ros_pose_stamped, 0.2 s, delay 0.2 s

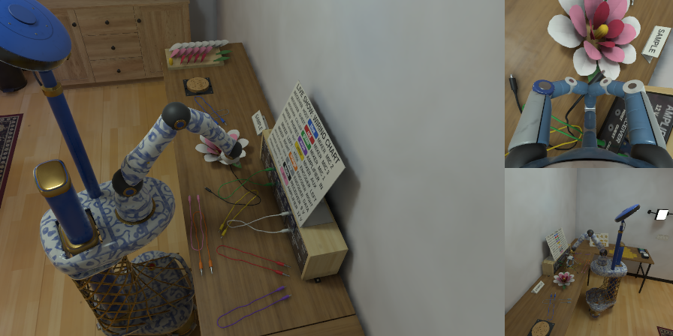R 541 86 142, 24 56 -80, 97 -22 13, 1, tips 0 -9 133, 6 3 130, -7 7 134. Base. Camera -65 -997 1430, 38 56 -74, 86 -52 5
pose: {position: {x: 0.5409, y: 0.0862, z: 0.1419}, orientation: {x: -0.728, y: -0.607, z: -0.283, w: 0.145}}
gripper: {position: 0.0008}
thumb: {thumb_x: 0.0000, thumb_y: -0.0086, thumb_z: 0.1330}
index: {index_x: 0.0060, index_y: 0.0034, index_z: 0.1298}
middle: {middle_x: -0.0070, middle_y: 0.0066, middle_z: 0.1337}
base: {forward: 0.0000, left: 0.0000, turn_left: 0.000}

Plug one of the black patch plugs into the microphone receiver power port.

pose: {position: {x: 0.5557, y: 0.0939, z: 0.1501}, orientation: {x: -0.812, y: -0.481, z: -0.303, w: 0.132}}
gripper: {position: 0.0000}
thumb: {thumb_x: 0.0000, thumb_y: -0.0004, thumb_z: 0.1270}
index: {index_x: -0.0001, index_y: 0.0004, index_z: 0.1257}
middle: {middle_x: 0.0042, middle_y: -0.0022, middle_z: 0.1248}
